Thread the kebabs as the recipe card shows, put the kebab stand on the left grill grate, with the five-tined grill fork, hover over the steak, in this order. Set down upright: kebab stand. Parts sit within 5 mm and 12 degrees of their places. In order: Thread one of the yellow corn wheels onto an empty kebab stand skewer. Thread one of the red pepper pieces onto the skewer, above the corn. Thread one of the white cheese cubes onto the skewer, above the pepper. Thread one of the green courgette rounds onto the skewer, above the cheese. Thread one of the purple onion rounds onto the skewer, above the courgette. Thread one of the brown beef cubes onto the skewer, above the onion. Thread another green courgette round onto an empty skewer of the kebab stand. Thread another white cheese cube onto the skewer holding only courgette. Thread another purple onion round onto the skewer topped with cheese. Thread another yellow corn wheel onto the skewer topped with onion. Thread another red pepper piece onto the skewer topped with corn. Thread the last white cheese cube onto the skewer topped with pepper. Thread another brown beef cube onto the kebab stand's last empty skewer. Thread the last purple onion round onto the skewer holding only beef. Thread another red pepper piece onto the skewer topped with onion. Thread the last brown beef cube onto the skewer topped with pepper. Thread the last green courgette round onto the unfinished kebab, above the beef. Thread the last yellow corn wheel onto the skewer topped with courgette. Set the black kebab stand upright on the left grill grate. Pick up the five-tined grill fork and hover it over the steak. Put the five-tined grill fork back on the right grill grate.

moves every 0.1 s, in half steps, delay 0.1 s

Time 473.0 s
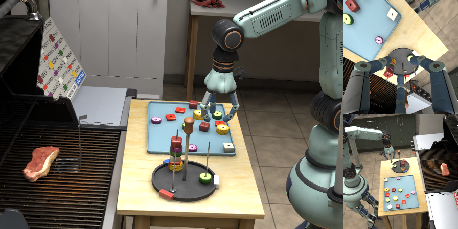C528 R546674578497600499515500401048t500468647i528516647m472516647e627585600

R507532606501538499500
R507530606501536499500
R507532606501536499500
R507532606501536499500
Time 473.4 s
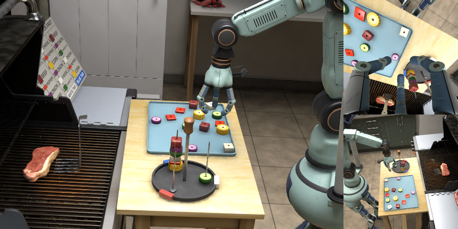C528 R548681601498600499487499401048t500468647i528516647m472516647e629585602

R507532606501536499500
R508532605503536500500
R508534605501538499500
R507532606501538499500
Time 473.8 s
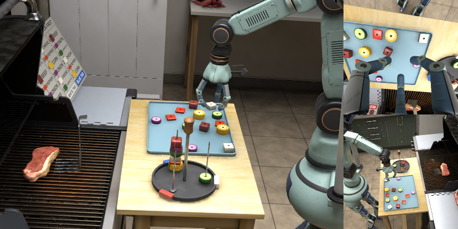C528 R549688624498600499460499408048t500468647i528516647m472516647e625586604

R507532606501536499500
R507532606503536500500
R507534606503536500500
R507532606501536499500
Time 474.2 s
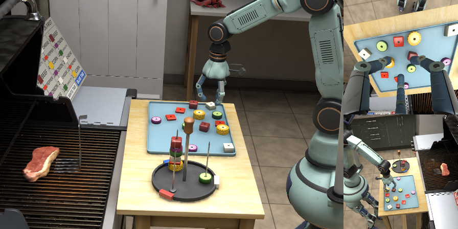C528 R551695648499600499436498423048t500468647i528516647m472516647e618588610

R507532606501536499500
R507532601501536499500
R506530591503532497500
R505522569504524499500
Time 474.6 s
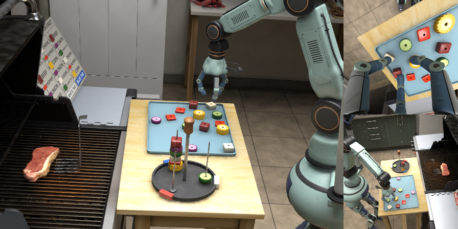C528 R552701670500600499418499443048t500468647i528516647m472516647e609593621

R502514545503516500500
R501508521
hold
hold
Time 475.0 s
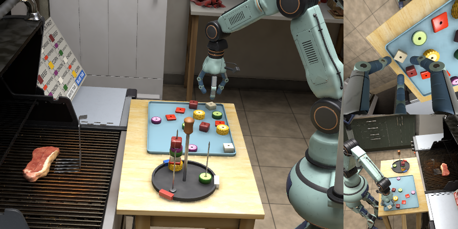C528 R552704678500600500413500451048t500468647i528516647m472516647e606597627

hold
hold
R500512500500498500500
R500526500
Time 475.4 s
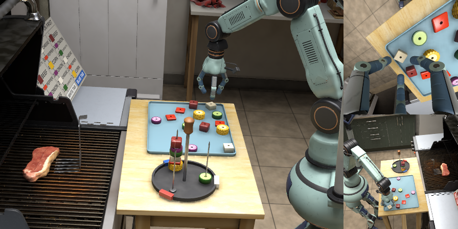C528 R552704678500600500413500451048t500468647i528516647m472516647e606597627

R500540500500498500500
R500548500
R501544499
R501530499
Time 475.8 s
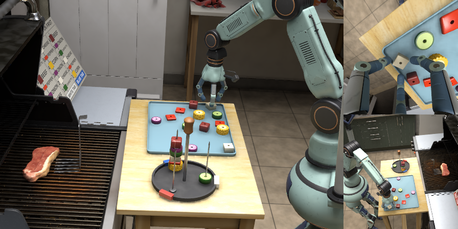C528 R553713678500600500413500450048t500468647i528516647m472516647e603599630

R500514500
R500504500
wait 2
Rt500506500i495497500m505497500
hold
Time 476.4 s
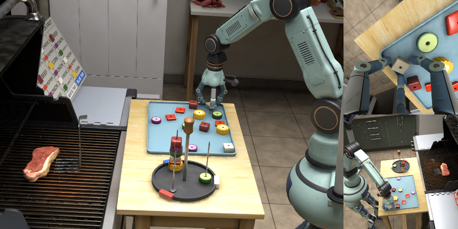C528 R553716678500600500413500450048t500468647i528516647m472516647e602600631

Rt500506500
Rt500506500i495497500m505497500
Rt500506500i495497500m505497500
Rt500506500i499500500m501499500
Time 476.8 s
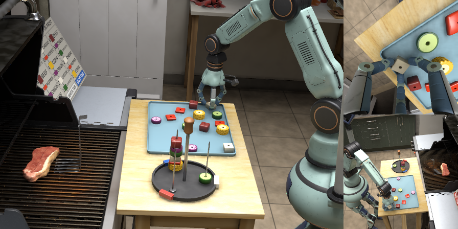C528 R553716678500600500413500450036t500475647i523513647m477513647e602600631

Rt500503499i496498498m504498498
Rt500505497i491495496m509495496
R499498499t500506496i487493494m512493494
R500486500i488494495m511494495
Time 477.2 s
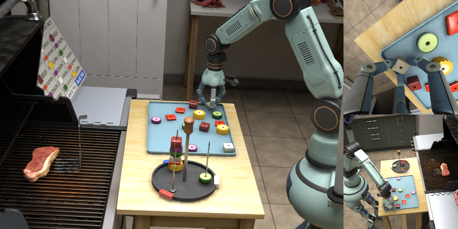C528 R553716678500600500413500450033t500478647i523513647m478512647e602600631

R500468500m511495496
R499444496i489495496m511496496
R498426483500502500500
R496428457500506500500
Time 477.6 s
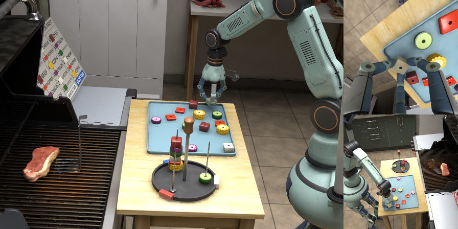C528 R552709678500600500413500450031t500478646i522512646m479511646e605598628

R492440430500508500500
R490456411499512501500
R490466402499514501500
R490470399499514501500
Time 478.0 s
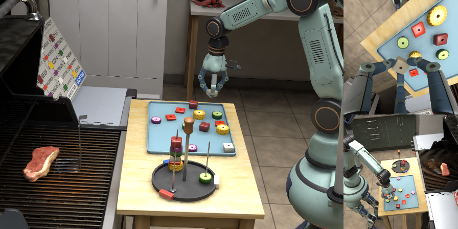C528 R551696664499600501410500456031t500478646i522512646m479512646e612591617

R487472399497512500500
R487472396497512500500
R489472398499514501500
R489470398499514501500
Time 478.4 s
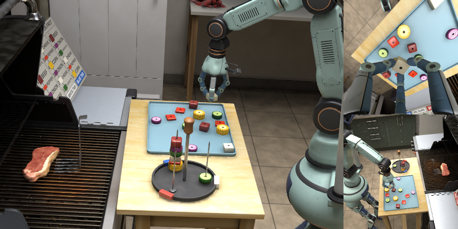C528 R549689642499600501406499465031t500478646i522512646m479512646e620587608

R490472399497514500500
R489472398497514500500t500506498m511497496
R487472399499514501500
R487470399497514503500
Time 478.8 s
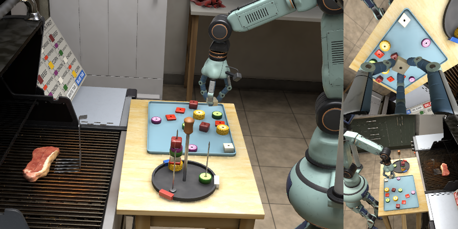C528 R547683619498600501403499475031t500478646i522512646m479512646e626586603

R489472398496512501500
R489472398497512500500
R487472396497514500500
R487472396499514501500
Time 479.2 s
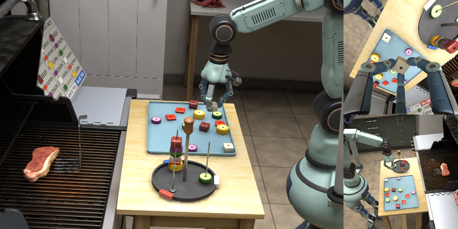C528 R545676597497600501401498485031t500479646i522512647m479512646e628585602

R487472399499514501500t500505498i488496495m511496496
R487472396496514501500
R487472396496514501500
R488474403497512500500
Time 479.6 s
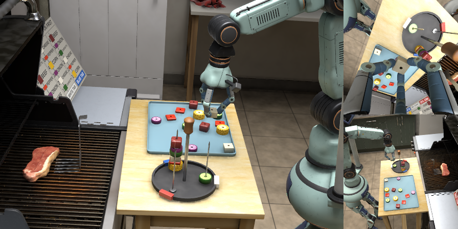C528 R543670574496600501400496496031t500479646i522512646m479512646e625586600

R490478413497510500500
R492484436499508501500
R494488459499506501500
R498494480
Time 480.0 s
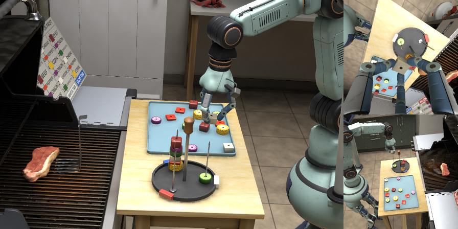C528 R541665556496600501400496504031t500479646i522512646m479512646e619587595

hold
hold
hold
hold
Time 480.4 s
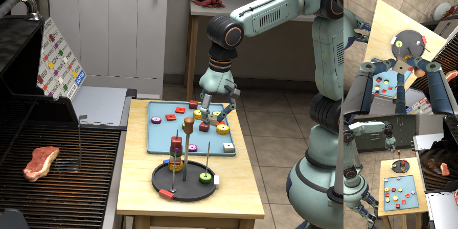C528 R540664554496600500400496506031t500479646i522512646m479512646e618587595

R500510500500494500500
R501520501500488500500
R504536502500482500500
R504548502500480500500
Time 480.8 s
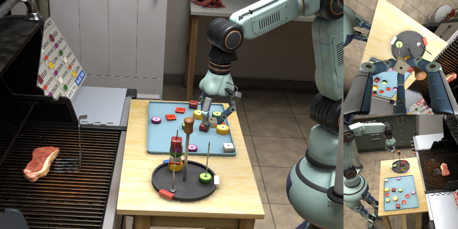C528 R541667554496600500400496499031t500479646i522512646m479512646e618587595

R503556500500486500500
R500558500500494500500
R500552500
R500544500
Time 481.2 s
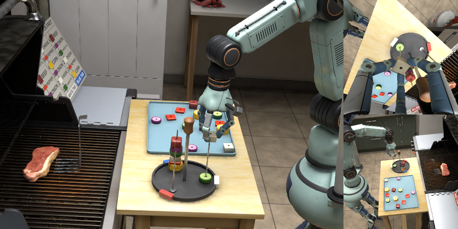C528 R541679554496600500401496491031t500479646i522512646m479512646e616588594

R501552501
R501568501
R500576500
R500576500
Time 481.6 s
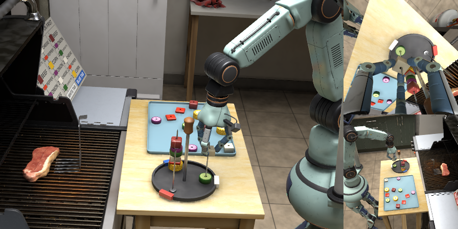C528 R541692554496600500401496491031t500479646i522512646m479512646e612589592

R500558500t500504499i488497496
R500538500
R501520501
hold
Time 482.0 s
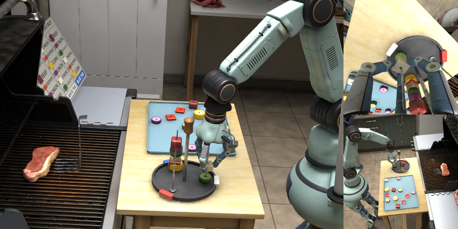C528 R541704554496600500401496491031t500478646i522512646m479512646e606592589

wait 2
Rt500503499i491497497m509498497
Rt500501500i497499499m503499499
Rt500499500i501501500m499500500
Rt500497500i503502500m497502500
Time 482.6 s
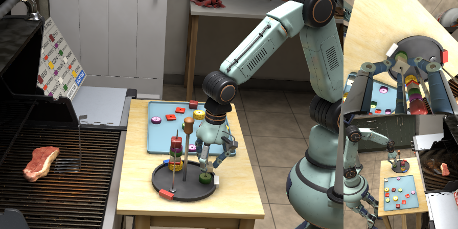C528 R541704554496600500401496491033t500478646i522513647m478513647e606592589

R499498499t500495500i504502500m496503500
Rt500492500i506503500m494504500
R500500500i503502500m497502500
Ri501501500
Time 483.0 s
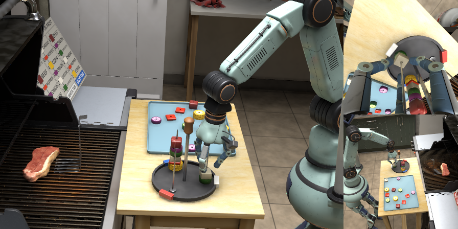C528 R541704554496600500401496491044t500472646i527515647m473516647e606592589

hold
hold
R500486500
R500470500
R500448500
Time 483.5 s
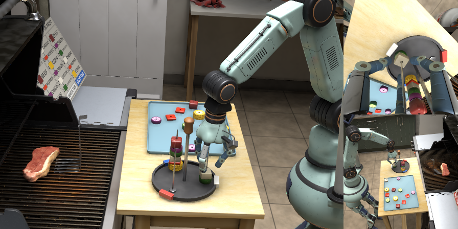C528 R541703554496600500401496491047t500469646i527516647m473516647e607592589

R500428500
R500410500
R501406504
R507416516501504499500
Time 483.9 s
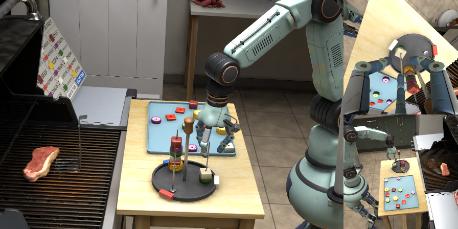C528 R541688554495600500401495491047t500469646i527516647m473516647e613589592

R511436529501510499500
R509468550500516497500
R504500568500522497500
R494530578499526499500
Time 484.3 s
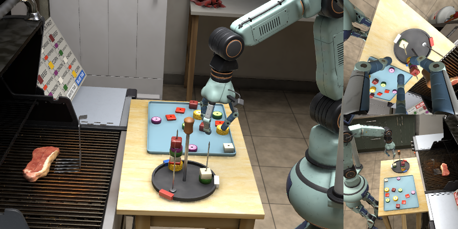C528 R543674561496600500400496498047t500469646i527516647m473516647e620587597

R484550579500528497500
R477562577500528497500
R474566571501526499500
R474568569501524499500
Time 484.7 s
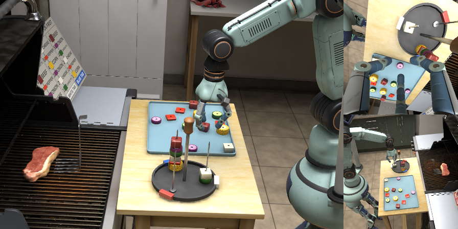C528 R540683578498600499402498518047t500469646i527516647m473516647e618587599

R474566569500524500500
R474562566500524500500
R477554557501520499500
R483540541503514500500
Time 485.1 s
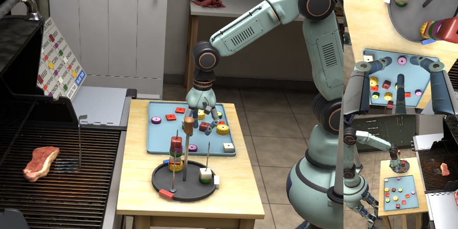C528 R534698593500600499407500536047t500469646i527516647m473516647e608591600

R491526525501510501500
R497512511
R498504504
hold
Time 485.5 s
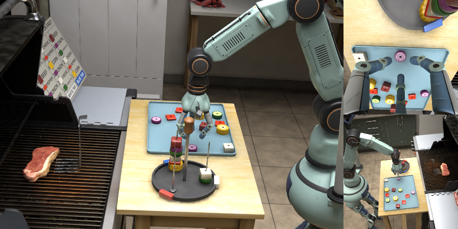C528 R532704599500600499410500544047t500469646i527516647m473516647e603593602

hold
hold
R501512499t500502500i497498499m503498499
R503528500t500506498i492495497m508495497
R503546500t500502499i497498499m503498499
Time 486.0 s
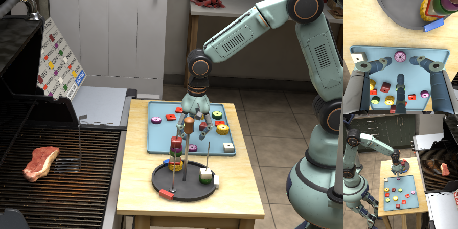C528 R532706599500600500410500543044t500470646i526515646m474515646e603593602

R501556501t500499501i501501501m499500501
R501548501
R501532501t500498501
R500516500m499501500
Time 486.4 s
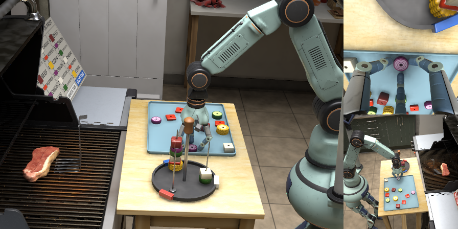C528 R532717599500600500410500543042t500470647i525515647m475514647e597596602

hold
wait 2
Rt500505500i495497500m504498500
hold
Rt500505500
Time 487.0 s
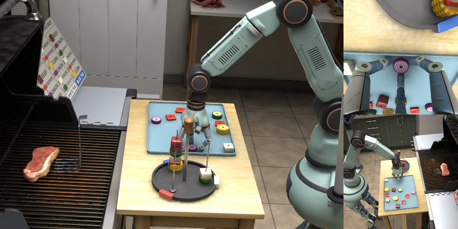C528 R532718599500600500410500543042t500471647i525515647m475515646e596597602

Rt500505500i495497500m504497500
Rt500501500i499499500m504497500
Rt500501500i498499499m500499500
Rt500504498i494496497m504498498
Rt500508497i490494495m508496496
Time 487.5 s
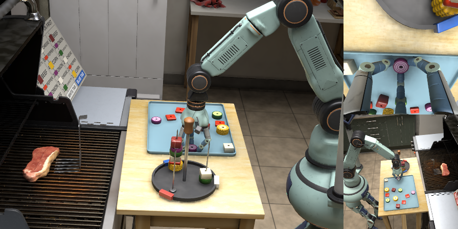C528 R532718599500600500410500543034t500475647i522513647m479512647e596597602

R500492500t500508497
R500478500
R503456497m508496497
R504430493i491494496
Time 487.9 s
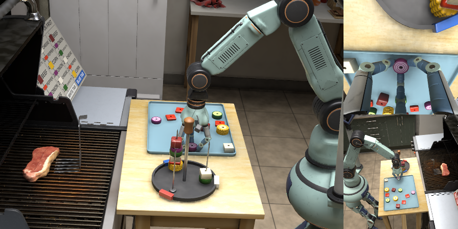C528 R532716599500600500410500543032t500476647i520512646m479512646e597596602

R512416481500496500500t500508497
R525414462500490500500i490493496m509496496
R535420447500484500500
R543428438500482500500
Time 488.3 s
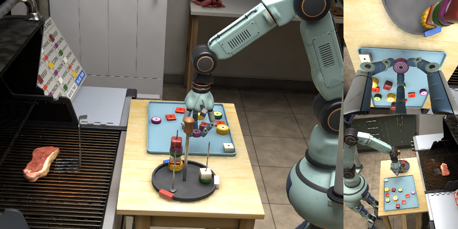C528 R535698595499600500408499540032t500476646i520512646m479512646e609590601

R542436430500482500500
R535438423501480501500
R522440419501478501500
R508444413500478500500
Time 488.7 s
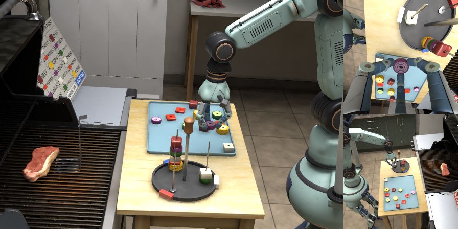C528 R544683580497600501404497526032t500476646i521512647m480512646e623586600

R493450411499480501500
R481460413499482501500
R479470429500484500500
R483480450499488499500
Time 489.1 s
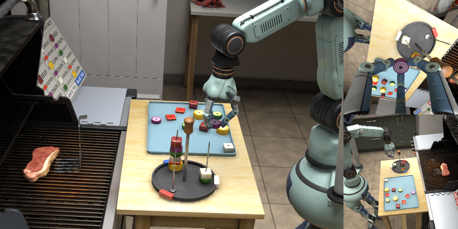C528 R544672561496600501401496511032t500476646i521512647m480512646e622586597

R488490473497494500500
R495496491
hold
hold
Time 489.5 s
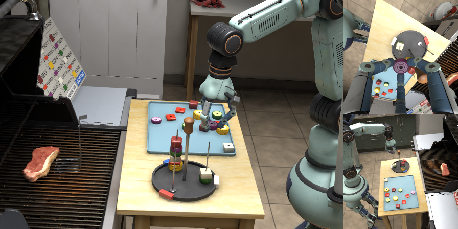C528 R541669554496600500400496506032t500476646i521512647m480512646e618587594

hold
hold
R501514501
R501532501
R500548500
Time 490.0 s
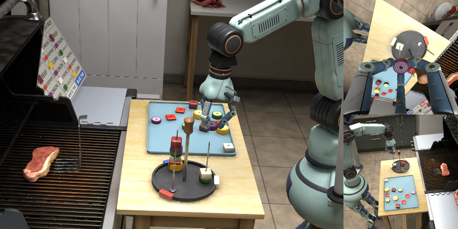C528 R541670554496600500400496506032t500476646i521512647m480512646e618587594

R500556500
R500552500
R500542500
R500550500
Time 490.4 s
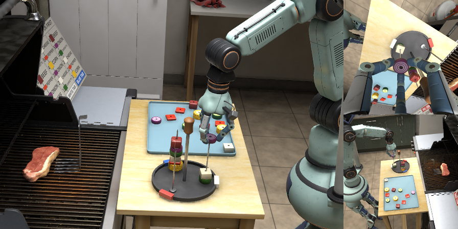C528 R541681554496600500400496506032t500476646i521512647m480512646e615588593

R501564501
R500572500
R500574500
R500558500
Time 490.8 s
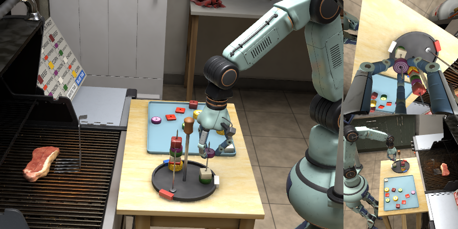C528 R541695554496600500400496506032t500476646i521512647m480512646e610590591

R501540501
R501518501
R500504500
hold
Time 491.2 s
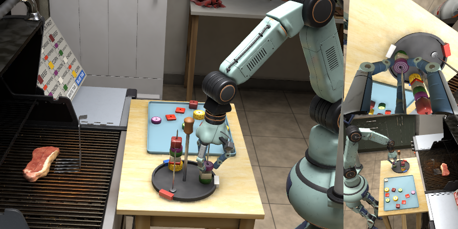C528 R541704554496600500400496506032t500476646i521512647m480512646e606592589

hold
Rt500504499i495497498m504498499
Rt500499500i499500500m501500500
Rt500498500i502501500m498501500
Rt500496500i504502500m496502500
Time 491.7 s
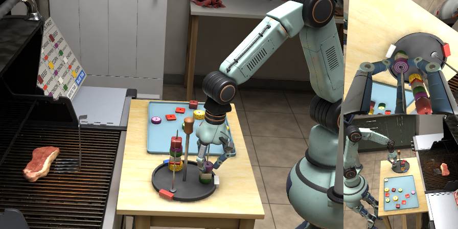C528 R541704554496600500400496506034t500475647i522513647m479512646e606592589

Rt500495500i505503500m495503500
hold
Ri502501500
hold
